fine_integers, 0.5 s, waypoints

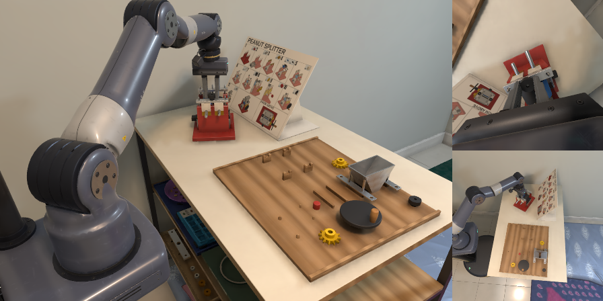R 611 337 1003, -1 0 -100, -69 73 0, 26. Base. Camera -42 -532 1423, 54 67 -51, 76 -65 -3
61099,33664,100334,11618,-29102,-29,2630,0,0,0

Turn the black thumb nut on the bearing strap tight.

61099,33664,100334,11712,-29078,-56,4130,1,25,1
